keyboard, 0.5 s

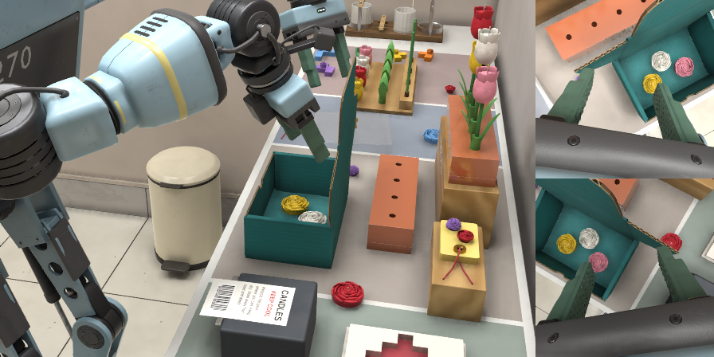R 54 467 888, 41 89 22, 47 0 -88, 66. L 106 466 1129, 29 88 -37, -79 0 -62, 62. Base. Camera 1547, 0 51 86, 100 0 0

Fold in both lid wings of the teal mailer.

R> d44 f20 s8 e1 L> d38 f32 s13 q1
